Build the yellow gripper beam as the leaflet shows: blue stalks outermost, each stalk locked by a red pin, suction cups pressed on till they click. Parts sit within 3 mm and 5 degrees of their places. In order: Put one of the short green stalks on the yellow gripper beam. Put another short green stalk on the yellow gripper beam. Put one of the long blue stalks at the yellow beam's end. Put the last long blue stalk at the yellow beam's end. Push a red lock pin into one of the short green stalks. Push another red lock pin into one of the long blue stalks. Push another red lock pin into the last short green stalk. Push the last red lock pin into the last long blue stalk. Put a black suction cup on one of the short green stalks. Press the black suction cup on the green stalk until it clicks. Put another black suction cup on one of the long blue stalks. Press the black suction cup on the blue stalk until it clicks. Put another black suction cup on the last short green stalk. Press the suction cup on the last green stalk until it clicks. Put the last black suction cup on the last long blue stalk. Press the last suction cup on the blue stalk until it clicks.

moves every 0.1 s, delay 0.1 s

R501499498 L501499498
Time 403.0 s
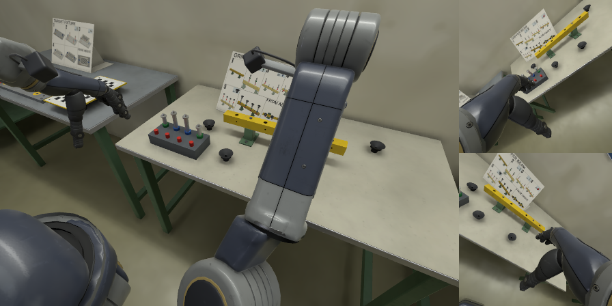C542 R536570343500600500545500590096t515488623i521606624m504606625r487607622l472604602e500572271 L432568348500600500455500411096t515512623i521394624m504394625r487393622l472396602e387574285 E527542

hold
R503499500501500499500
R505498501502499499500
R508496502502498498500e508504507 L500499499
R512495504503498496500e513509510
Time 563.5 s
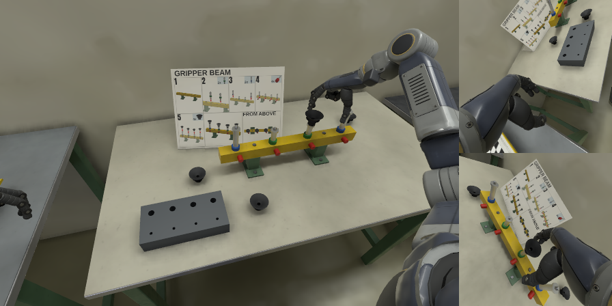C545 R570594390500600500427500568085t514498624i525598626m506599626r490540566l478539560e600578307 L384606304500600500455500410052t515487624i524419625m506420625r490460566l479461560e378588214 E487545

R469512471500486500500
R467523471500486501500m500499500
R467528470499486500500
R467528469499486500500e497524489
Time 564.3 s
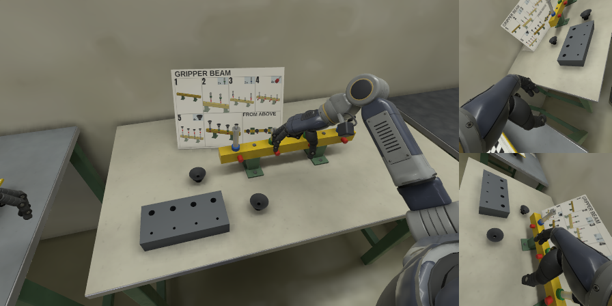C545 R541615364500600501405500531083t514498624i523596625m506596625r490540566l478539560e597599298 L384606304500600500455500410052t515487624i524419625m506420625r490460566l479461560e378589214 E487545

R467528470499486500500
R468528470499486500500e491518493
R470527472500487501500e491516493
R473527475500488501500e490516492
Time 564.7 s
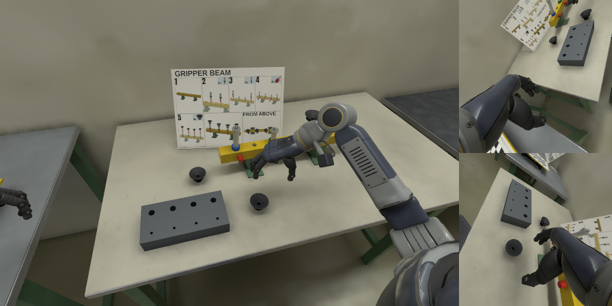C545 R528626353501600500401501513083t514498624i523596625m506596625r490540566l478539560e594606295 L384606304500600500455500410052t515487624i524419625m506420625r490460566l479461560e378588214 E487545

R481526482500491500500
R490523489500495500500
R496514495
R500504498
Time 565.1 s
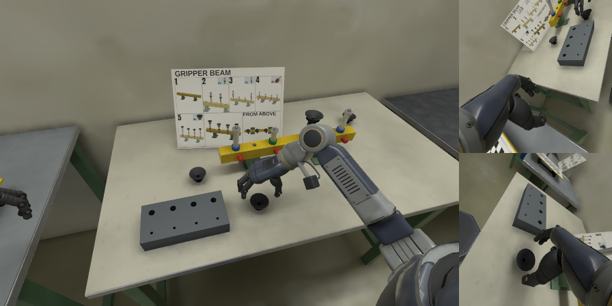C545 R521637346500600500400500501083t514498624i523596625m506596625r490540566l478539560e590613291 L384606304500600500455500410052t515487624i524419625m506420625r490460566l479461560e378588214 E487545

hold
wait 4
R502500500
hold
hold
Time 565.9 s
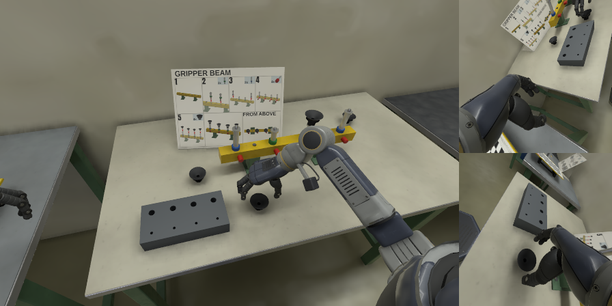C545 R521637346500600500400500501083t514498624i523596625m506596625r490540566l478539560e590613291 L384606304500600500455500410052t515487624i524419625m506420625r490460566l479461560e378588214 E487545

hold
R501506499t501506500i500495500m500495500
R501513499
R501515499t500506500i500495500m500495500
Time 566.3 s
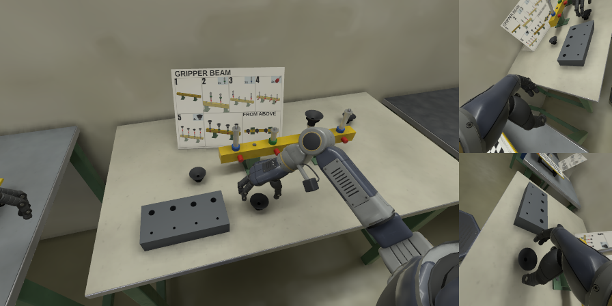C545 R522640346500600500400500501075t515502624i523592625m506593625r490540566l478539560e589614290 L384606304500600500455500410052t515487624i524419625m506420625r490460566l479461560e378588214 E487545

R501514499t500506500i500495500m500495500
R501513499t500506500i500495500m500495500
R500511499t500505500i500495500m500495500
R500506499t500505500i500495500m500495500
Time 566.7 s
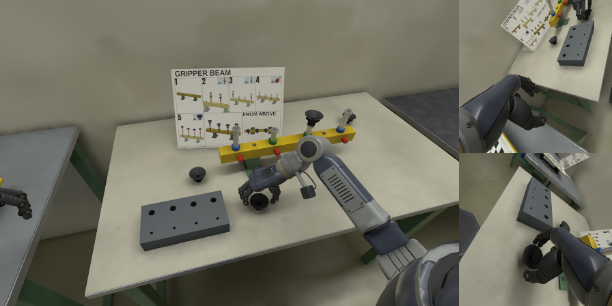C545 R522646346500600500400500501062t515509624i523586625m506587625r490540566l478539560e588616288 L384606304500600500455500410052t515487624i524419625m506420625r490460566l479461560e378588214 E487545

Rt500505500i500495500m500495500
R501500499t500504500i500495500m500495500
Rt500504500i500495500m500495500
Rt500504500i500495500m500495500
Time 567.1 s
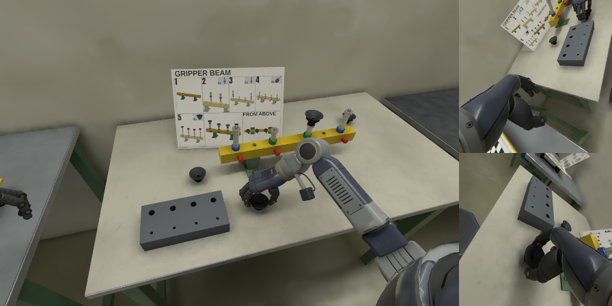C545 R522646346500600500400500501052t515514624i523580625m506581625r490540566l478539560e588616288 L384606304500600500455500410052t515487624i524419625m506420625r490460566l479461560e378588214 E487545

Rt500504500i500495500m500495500
Rt500504500i500495500m500495500
Rt500504500i500495500m500495500
Rt500499500i501500500m500495500
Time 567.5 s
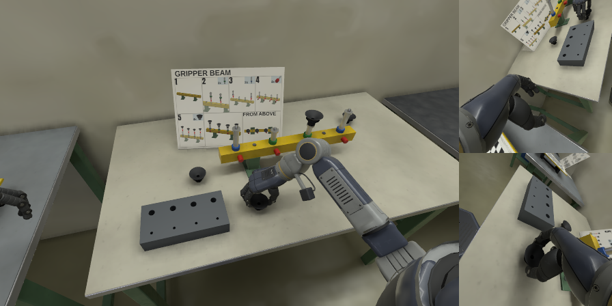C545 R522646346500600500400500501042t515517624i524574626m506574625r490540566l478539560e588617287 L384606304500600500455500410052t515487624i524419625m506420625r490460566l479461560e378588214 E487545

Ri500501500m500495500
Rt500504500i500497500m500499500
Rt501513498i499493499m500498499r500500498l501500498
Rt501519497i499491499m500495498r500500497
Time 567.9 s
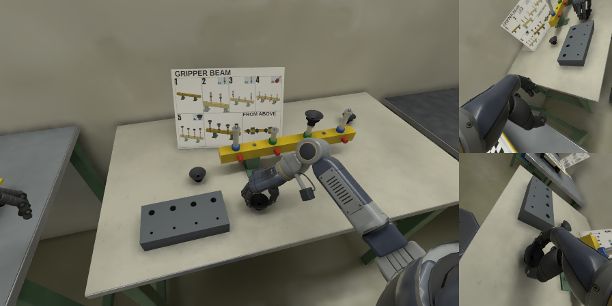C545 R522646346500600500400500501039t515518624i524573626m506572625r490540565l479539559e588617288 L384606304500600500455500410052t515487624i524419625m506420625r490460566l479461560e378588214 E487545

Ri499491498m500493497r500500497l501500497
Rt501516497i499490498m500491497r500500497
Ri499489498r500500497l500500498
R500497499r500500497l500500498
